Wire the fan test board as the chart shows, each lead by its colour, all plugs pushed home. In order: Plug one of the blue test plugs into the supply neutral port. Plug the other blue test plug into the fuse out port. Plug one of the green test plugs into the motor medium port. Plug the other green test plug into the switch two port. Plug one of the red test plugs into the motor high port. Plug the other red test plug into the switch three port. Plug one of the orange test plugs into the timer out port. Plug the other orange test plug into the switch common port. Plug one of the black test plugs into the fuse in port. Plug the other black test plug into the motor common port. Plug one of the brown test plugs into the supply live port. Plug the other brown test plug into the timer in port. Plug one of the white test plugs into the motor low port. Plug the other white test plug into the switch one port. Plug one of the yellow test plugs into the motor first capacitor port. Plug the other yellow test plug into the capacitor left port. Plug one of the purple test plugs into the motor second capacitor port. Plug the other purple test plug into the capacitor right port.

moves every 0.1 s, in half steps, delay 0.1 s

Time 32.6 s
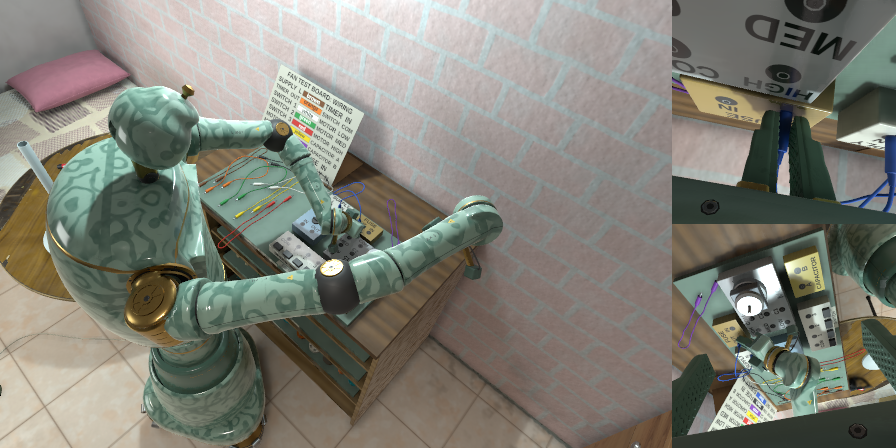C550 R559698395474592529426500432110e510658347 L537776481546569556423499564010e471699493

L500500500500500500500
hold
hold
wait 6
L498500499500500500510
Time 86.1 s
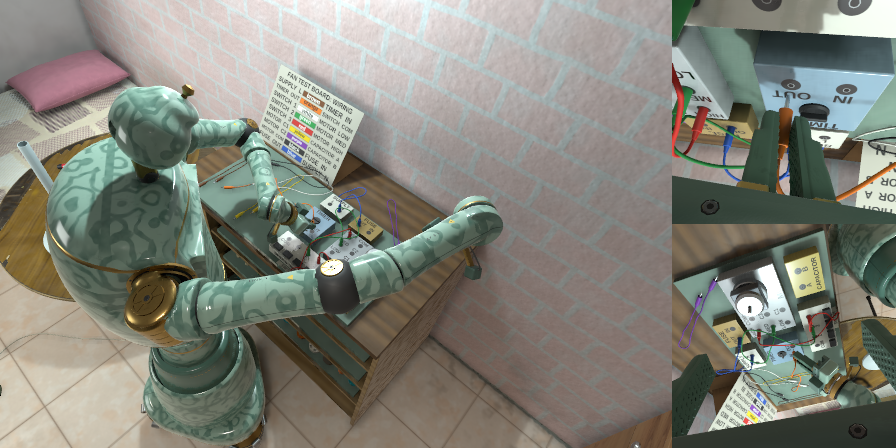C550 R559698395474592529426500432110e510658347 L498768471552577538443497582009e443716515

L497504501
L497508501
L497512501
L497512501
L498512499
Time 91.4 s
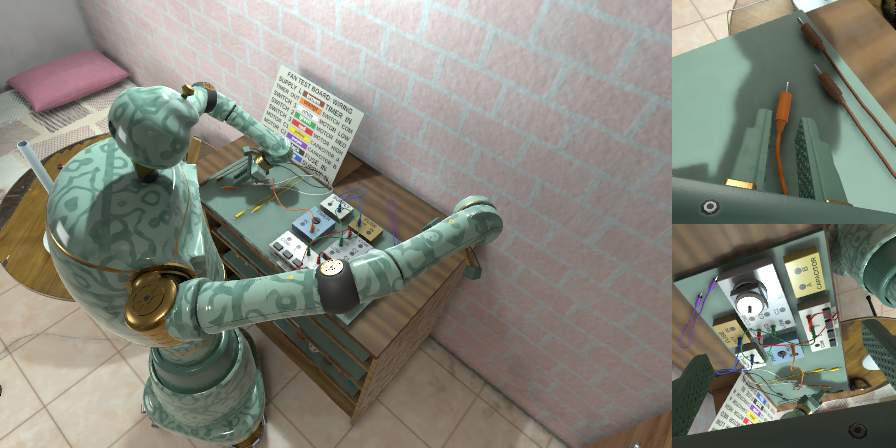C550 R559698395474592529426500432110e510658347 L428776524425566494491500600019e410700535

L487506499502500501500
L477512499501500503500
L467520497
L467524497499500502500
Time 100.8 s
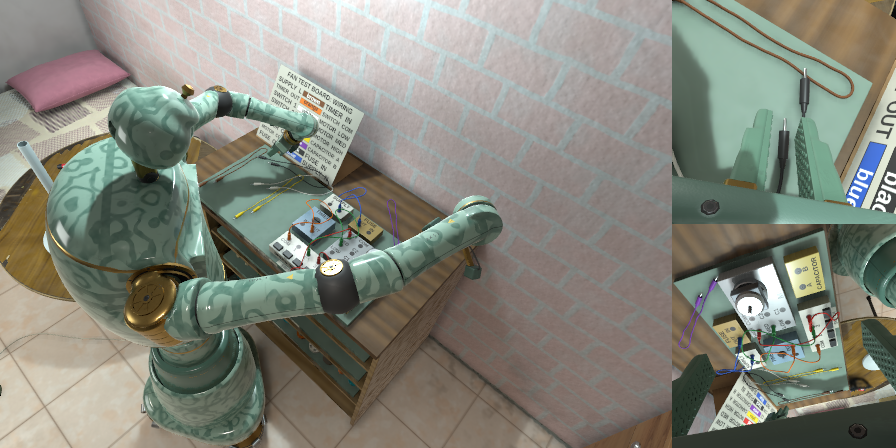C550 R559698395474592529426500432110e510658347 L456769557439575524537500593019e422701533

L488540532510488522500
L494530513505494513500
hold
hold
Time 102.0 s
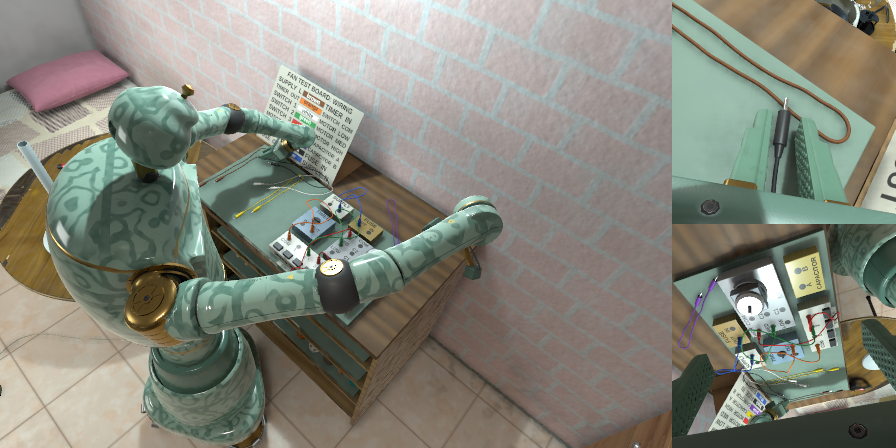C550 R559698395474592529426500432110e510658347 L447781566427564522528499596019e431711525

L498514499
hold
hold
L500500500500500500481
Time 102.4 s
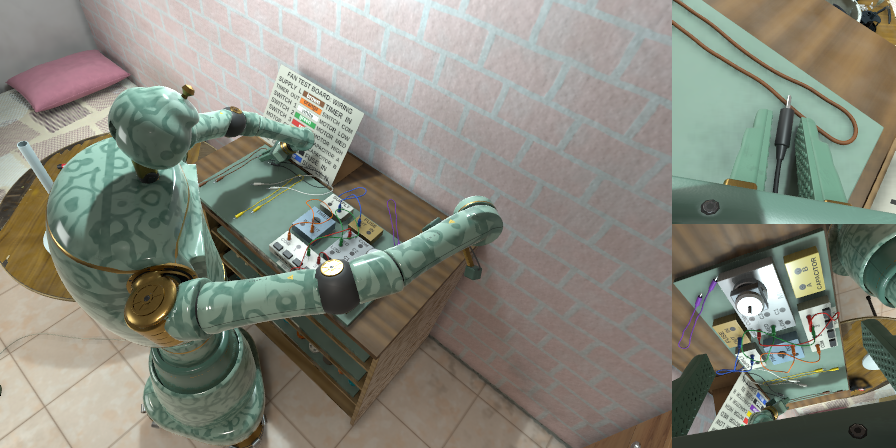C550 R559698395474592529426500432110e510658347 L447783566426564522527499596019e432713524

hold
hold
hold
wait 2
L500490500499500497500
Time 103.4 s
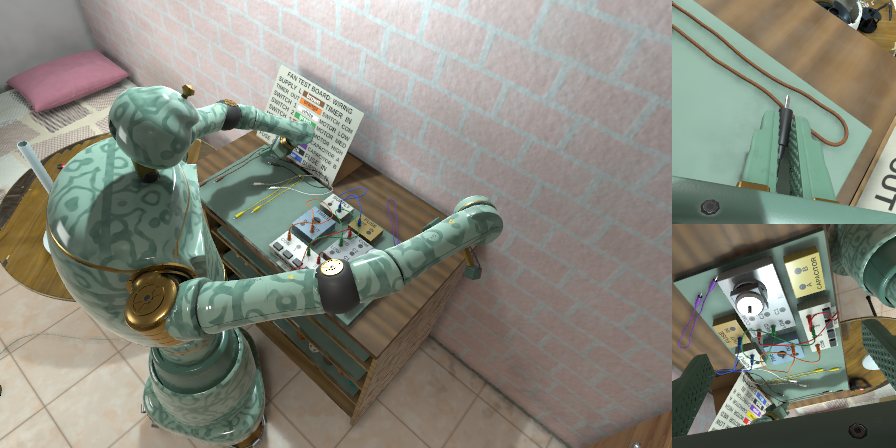C550 R559698395474592529426500432110e510658347 L448776564429568520526498597009e428710527

L550424450492486468500
L566442433492486468500
L580456421493486466500
L587466415495486467500
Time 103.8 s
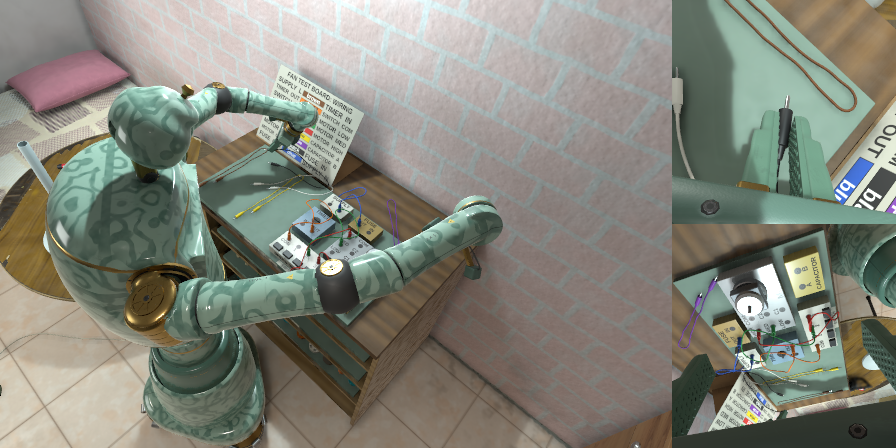C550 R559698395474592529426500432110e510658347 L459763553445583511517498598009e421699533

L589468414495486467500
L590468412495486465500
L592468413495486465500
L590468412497486466500
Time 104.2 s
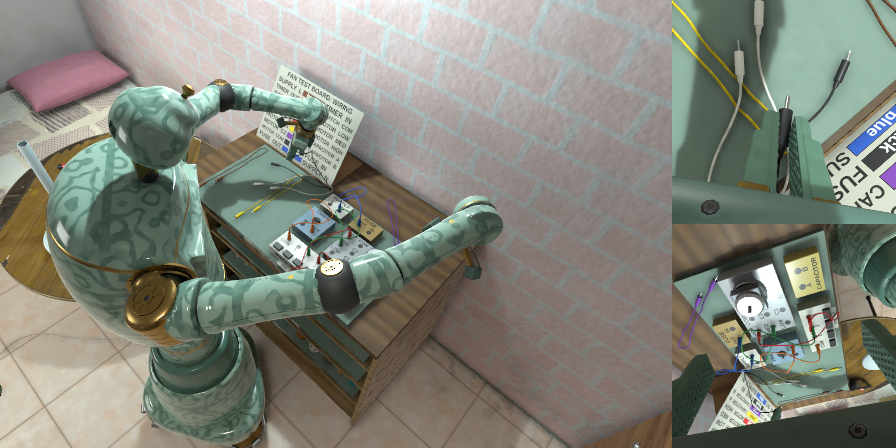C550 R559698395474592529426500432110e510658347 L478756535466594504507498600009e425696533

L591466415498486464500
L591468415500486465500
L591470415500488465500
L591476415500488465500
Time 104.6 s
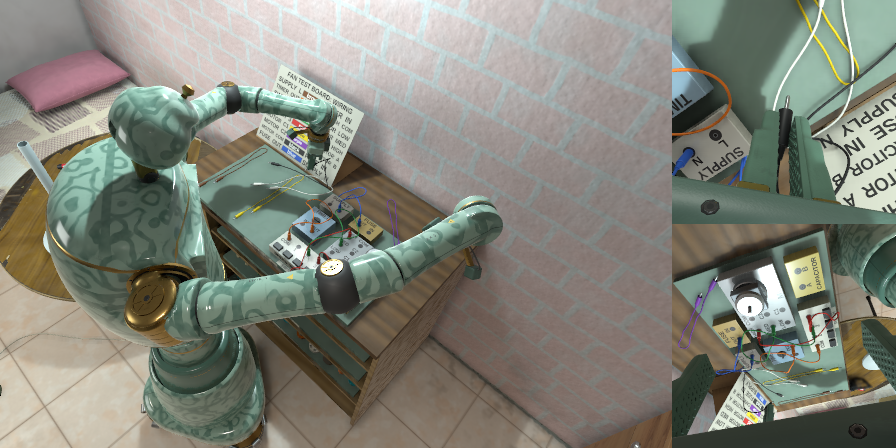C550 R559698395474592529426500432110e510658347 L497750518489599502497498600009e431696531

L591484415502488466500
L591492415504486465500
L590498412504486465500
L590500412504488465500
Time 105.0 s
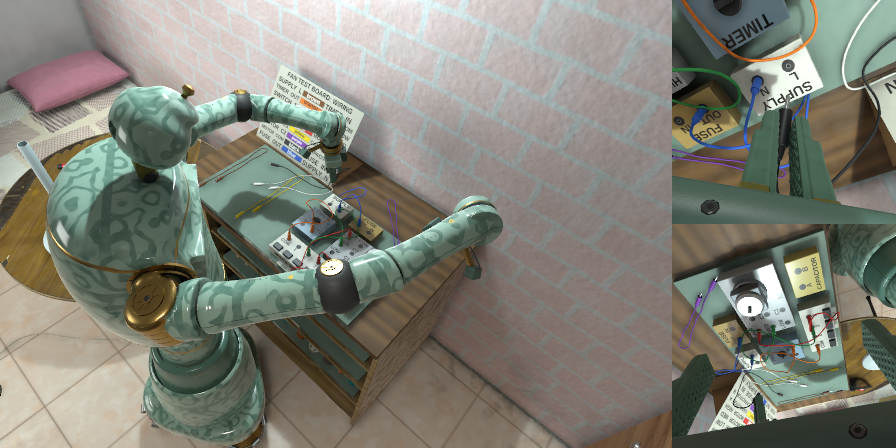C550 R559698395474592529426500432110e510658347 L516747500513599504487498599009e441699525

L589500414505488463500
L588502416507488464500
L584508421509488465500
L569524436508488466500
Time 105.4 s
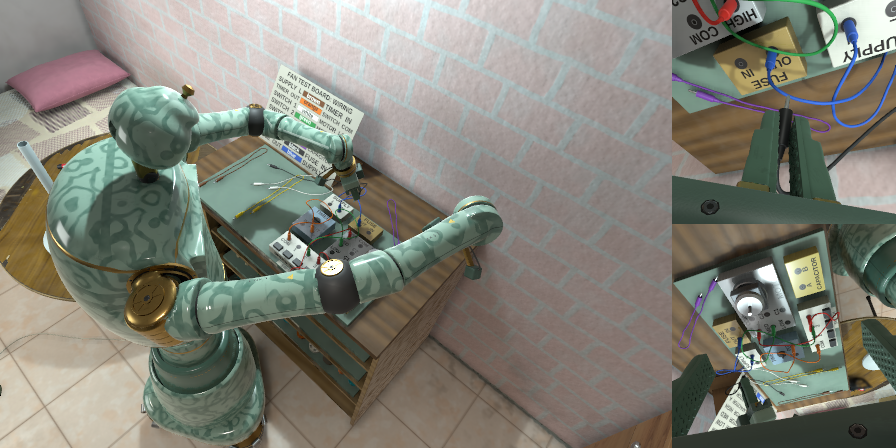C550 R559698395474592529426500432110e510658347 L535747483537593510478498598009e452704515

L549544451508488466500
L530564471509488469500
L515574485509490473500
L507572494509492480500
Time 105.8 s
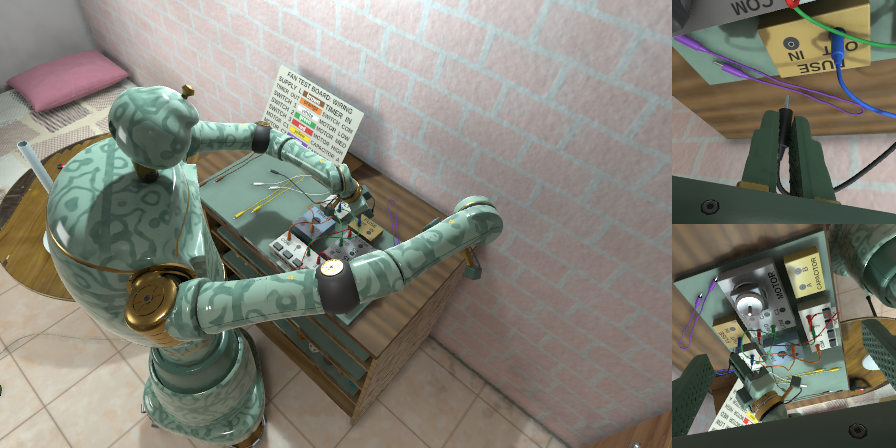C550 R559698395474592529426500432110e510658347 L544757474555582519469498595009e457712506

L502558496506496487500
L500542500502498494500
L499524502
L497510501
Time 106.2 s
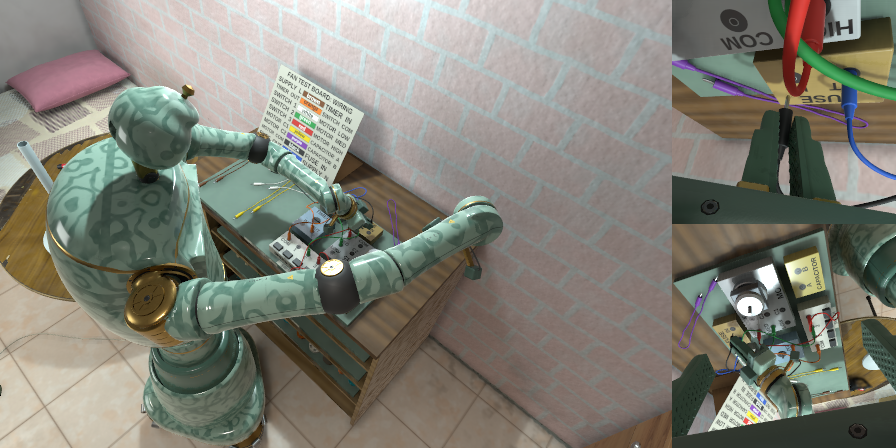C550 R559698395474592529426500432110e510658347 L546768473560576523467498594009e454719502

hold
hold
hold
L499502502
L499506502
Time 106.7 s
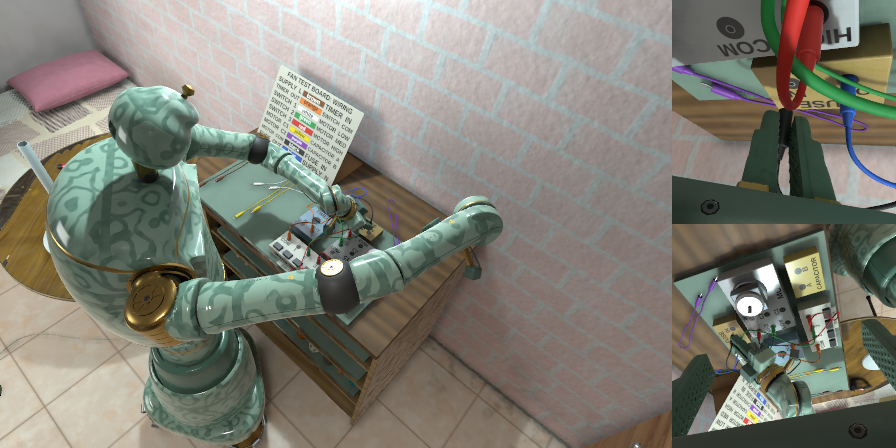C550 R559698395474592529426500432110e510658347 L545769473560576523467498594009e454720502

L499510502
L499510502
L499510502
L500510500
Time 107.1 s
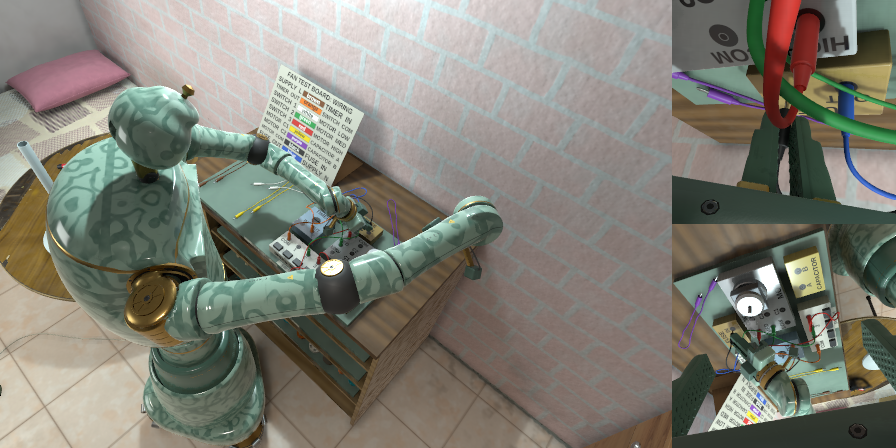C550 R559698395474592529426500432110e510658347 L545771474560576523467498594009e454720502

L498510499
L498510499
hold
L497504501
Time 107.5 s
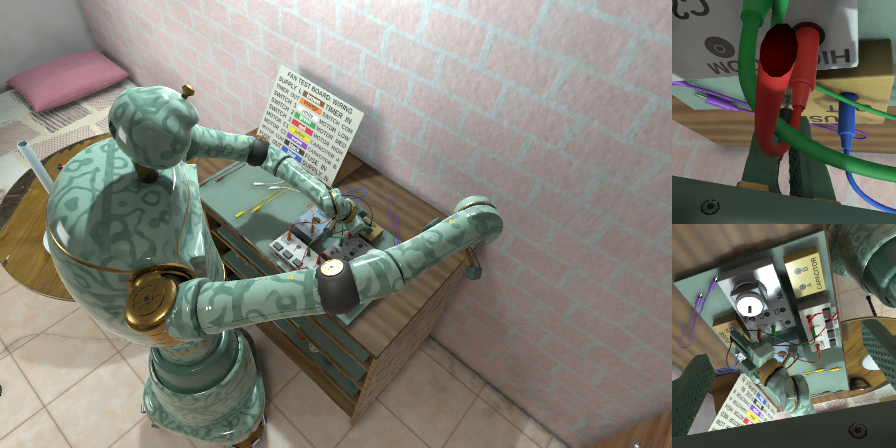C550 R559698395474592529426500432110e510658347 L546773474561576523467498594009e454721501

hold
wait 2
L498504499
L498510499
L497514501
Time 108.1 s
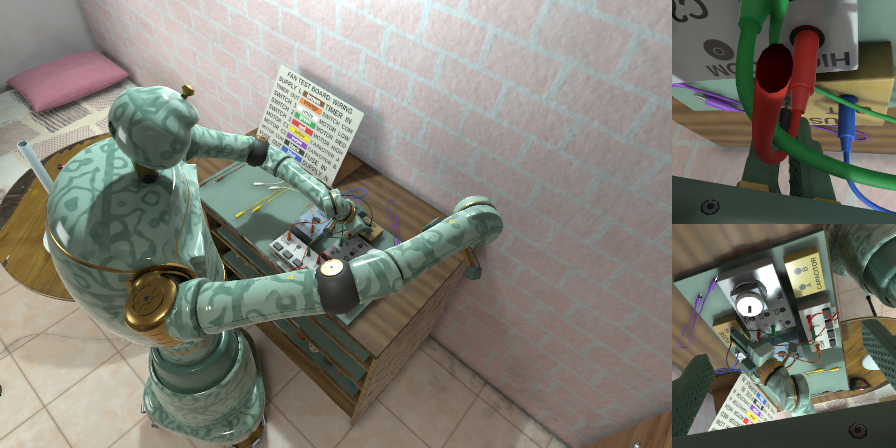C550 R559698395474592529426500432110e510658347 L546773474561576523467498594009e454721501

L497514501
R500500500 L497518501
L497520501
L497522501
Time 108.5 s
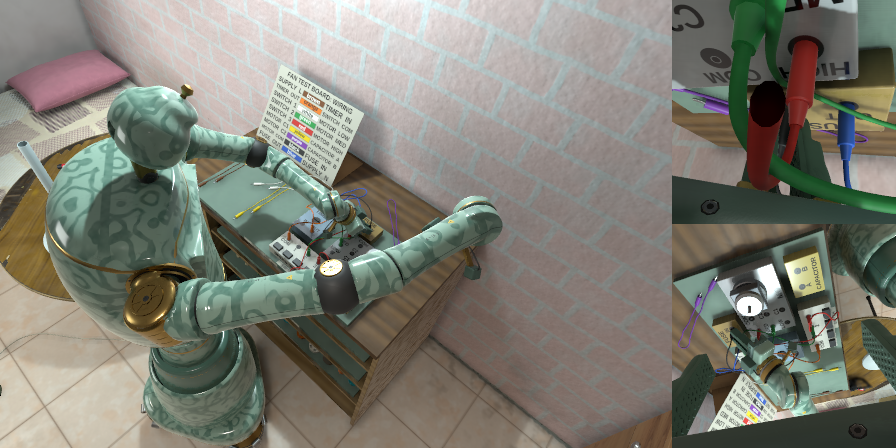C550 R559698395474592529426500432110e510658347 L545775474561576523467498594009e453722501

L497522501
L497524501
L497526501
L497528501
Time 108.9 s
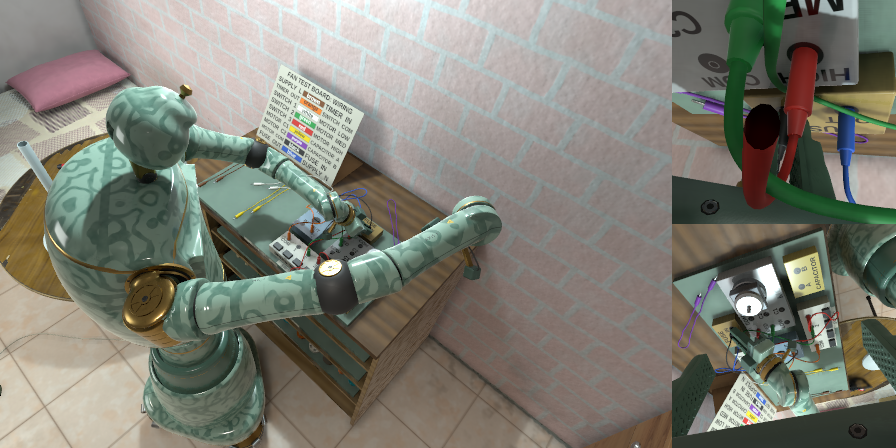C550 R559698395474592529426500432110e510658347 L546775474562575523467498594010e453723500

L502502501500500500500
L499502502498500504500
hold
hold
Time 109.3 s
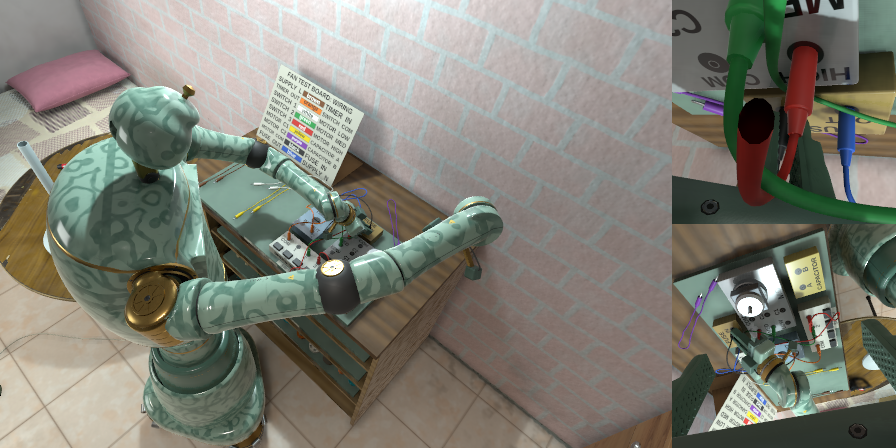C550 R559699395474592529426500432110e510659347 L546775474561576523467498594009e453723501

hold
hold
L500500500500500500500
hold
hold
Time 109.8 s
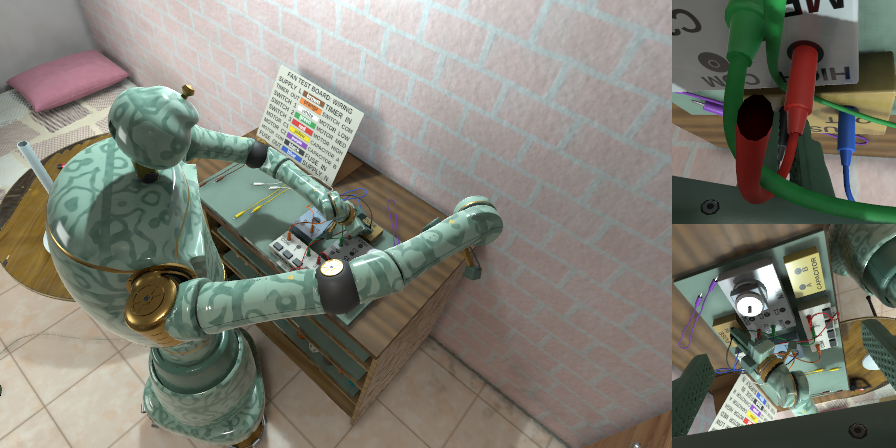C550 R559698395474592529426500432110e510658347 L546775474562575523467498594009e453723501

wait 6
L498500499500500500510
L497502501499500502500
L496502500
L497500501501500503500
L496496498
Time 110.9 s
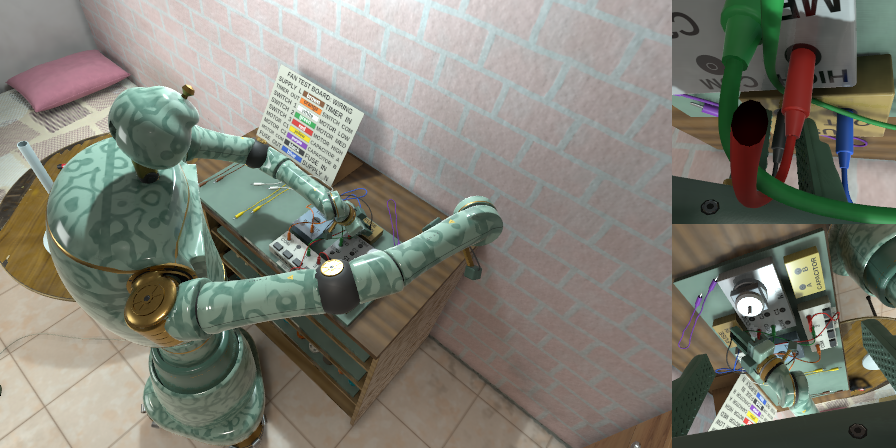C550 R559698395474592529426500432110e510658347 L545776474561576523467499594019e453723501

L493488497
L486474496
L480454496498502504500
L477434497495506511500
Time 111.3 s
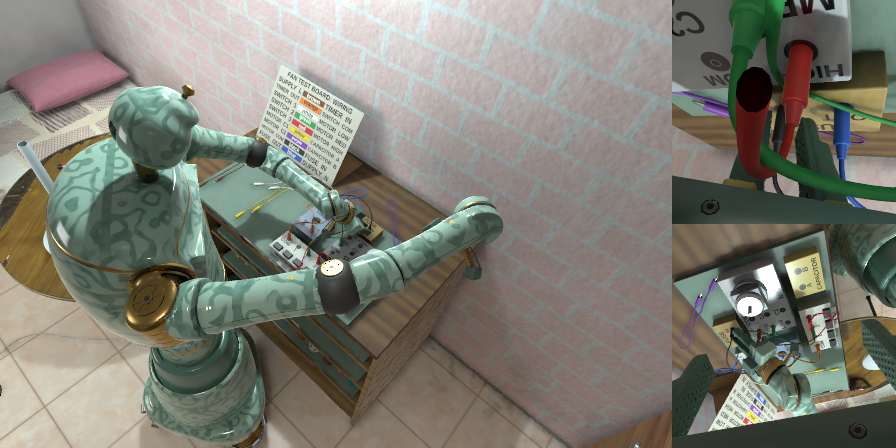C550 R559698395474592529426500432110e510658347 L544773473560577523467498594019e453722502

L477418503493510521500
L474414515491514531500e511442535
L462426534490518537500e504436541
L446446551491520542500
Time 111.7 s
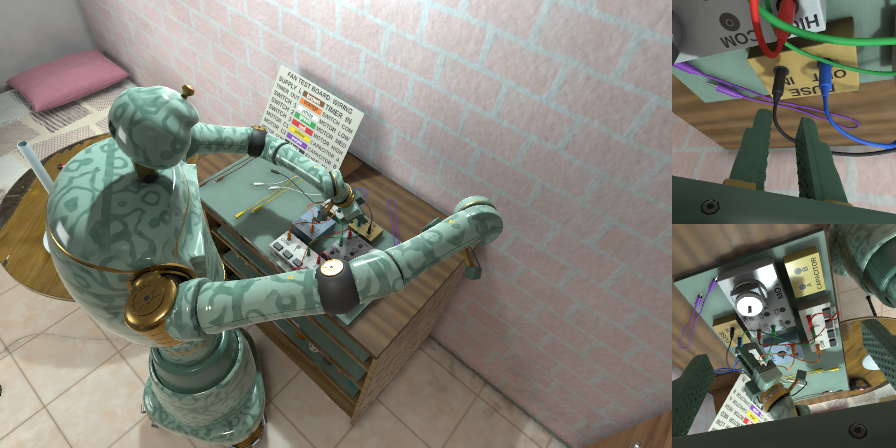C550 R559698395474592529426500432110e510658347 L539758474551585516473498596019e453715508

L428472567489522545500
L417490577491522546500
L412498584495522548500
L411498586497522549500
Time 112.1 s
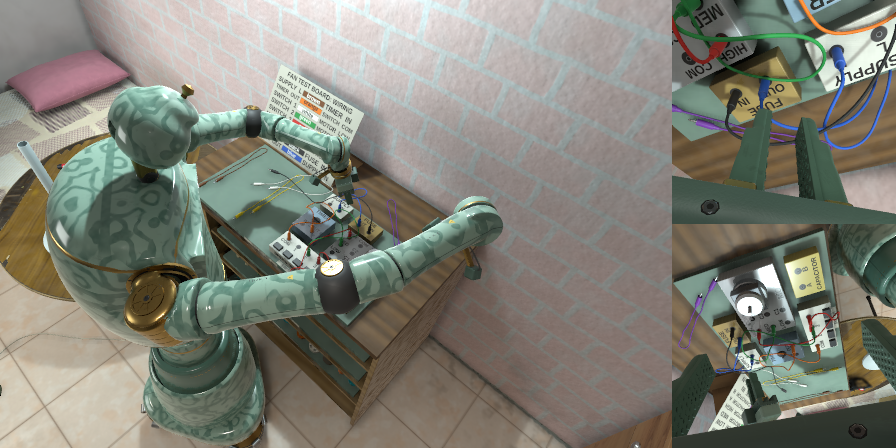C550 R559698395474592529426500432110e510658347 L525751487524597505488498599019e448705518

L410498588498522549500
L410502588499522548500
L411510586502522546500
L412522584504522545500
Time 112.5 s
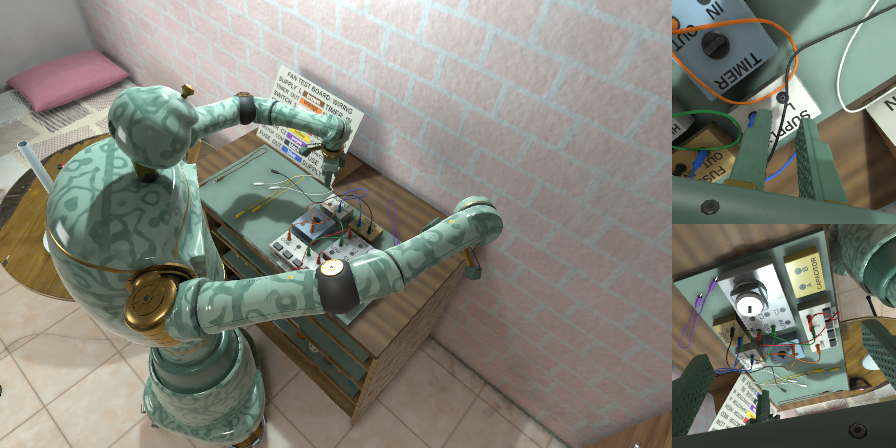C550 R559698395474592529426500432110e510658347 L507751505491600502505499600019e443699524

L412534582506522546500
L413540580507522544500
L413544580510522543500
L415544581511520544500
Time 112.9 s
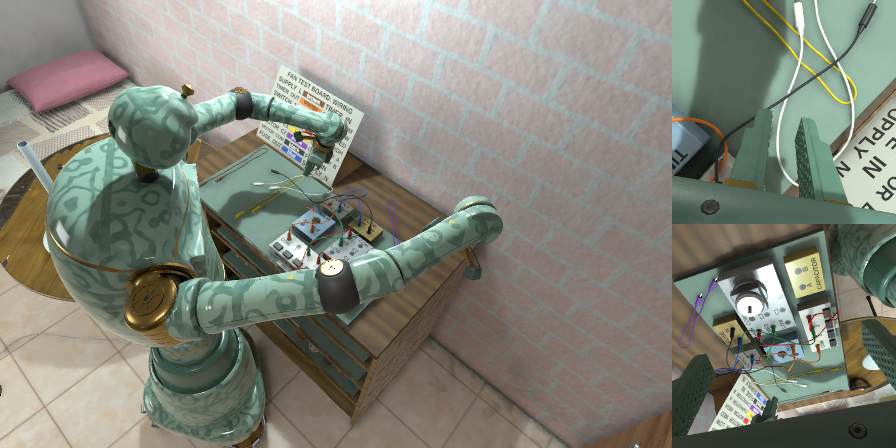C550 R559698395474592529426500432110e510658347 L489757522462592509520499598019e440698526

L418544578512520542500
L428546571514520539500
L440552559515520537500
L458550541513516530500
